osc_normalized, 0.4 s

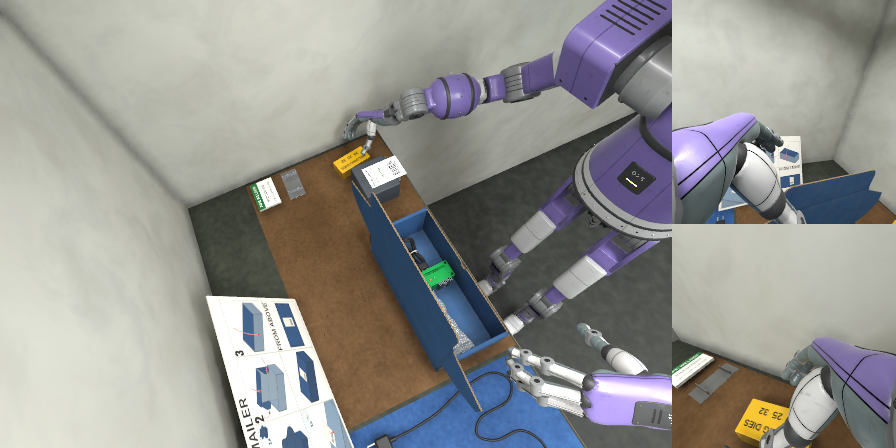R 373 -579 98, 64 9 -76, 9 -99 -4, 69, tips 15 4 124, 21 89 126, 4 89 125, -12 89 122. L 496 131 475, -2 -77 -64, -95 21 -22, 96, tips 15 12 123, 21 -106 124, 4 -106 125, -13 -107 122. Base. Camera 737 78 1020, -16 -43 -89, -84 52 -10

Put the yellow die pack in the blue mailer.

[0.014, -0.023, -0.060, 0.023, -0.016, -0.020, -0.45, 0.000, 0.000, 0.000, 0.000, 0.000, 0.000, 0.000, 0.000, 0.000, 0.000, 0.000, 0.000, 0.000, 0.000, 0.000, 0.000, 0.000, 0.000, -1.00, 0.000, 0.000, 0.000, 0.000, 0.000, 0.000, 0.000, 0.000, 0.000, 0.000, 0.000, 0.000, 0.000, 0.000, 0.000]
